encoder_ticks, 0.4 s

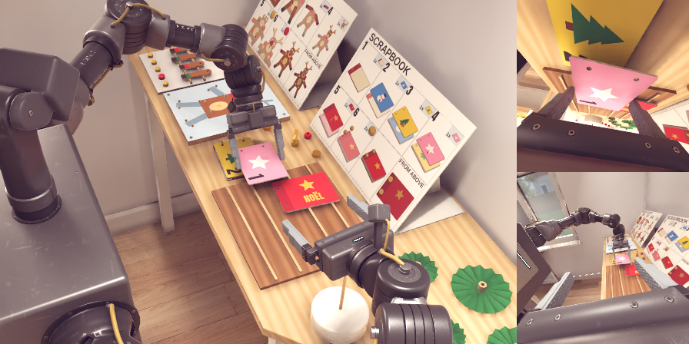R joints 59 42 -25 119 -60 26 -99, 460 -103 320, -3 98 -19, 100 4 3, 110. L joints 100 51 -117 82 -51 42 34, 555 329 57, -6 -61 -79, 99 -11 0, 97. Torso joints 627. Camera 60 -712 1078, 31 66 -68, 91 -42 1
2721,2523,1759,3400,1360,2347,919,110,3182,2625,714,2976,1467,2527,2431,97,627

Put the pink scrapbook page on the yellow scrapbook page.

2721,2523,1759,3399,1360,2348,918,110,3199,2669,658,2924,1427,2586,2311,95,627
